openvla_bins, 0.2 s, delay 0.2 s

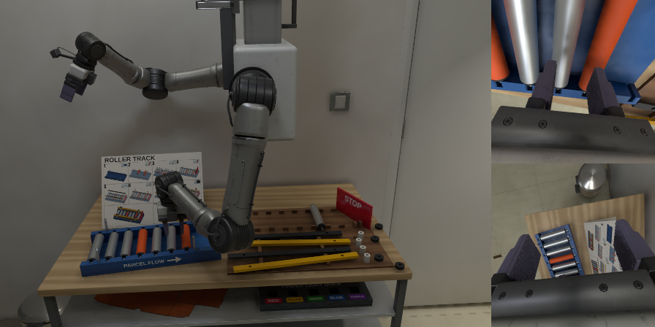R -584 -238 1349, -48 82 31, -3 -37 93, 94. L -246 227 1380, 3 93 37, 98 -9 15, 40. Base. Camera 810, -3 -93 -37

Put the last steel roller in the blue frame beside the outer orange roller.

128 128 128 128 128 128 255 164 125 136 129 130 129 110 128 128 128
